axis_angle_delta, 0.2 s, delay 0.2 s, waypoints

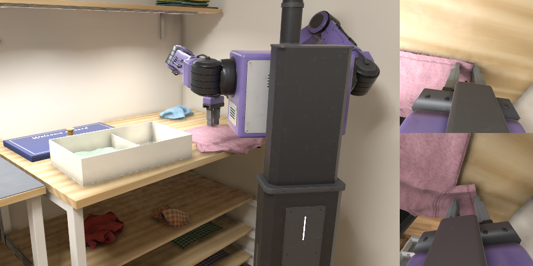R 486 -45 21, 0 0 -100, 93 -37 0, 37. L 624 129 20, 0 0 -100, 61 -79 0, 31. Base. Camera -1089 424 455, 95 -13 -27, -13 -99 1

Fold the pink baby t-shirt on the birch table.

right position: 0.1 0.1 -0.9; rotation: -0.43 0.45 0.78 0.5
left position: 0.0 0.0 -0.8; rotation: 0.79 0.61 -0.02 0.3
base: 0.1 0.0 -0.1
